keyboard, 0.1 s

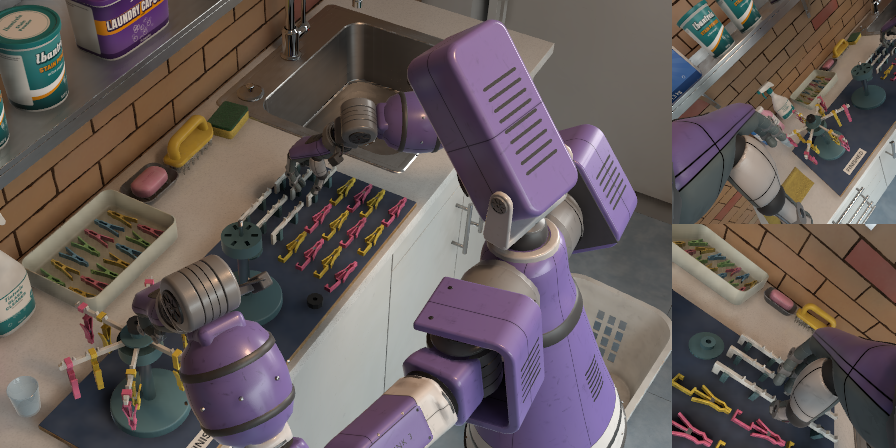R -48 1365 1578, 0 100 0, -87 0 50, 18, tips 15 30 124, 24 63 125, 6 63 125, -10 40 66. L -196 1028 874, 0 100 0, 62 0 -78, 90, tips 15 6 124, 23 -99 125, 6 -99 125, -10 -40 66. Base. Camera 1477, 1 68 73, 100 -1 0

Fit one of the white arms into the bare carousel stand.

R> a19 f1 w2 x1
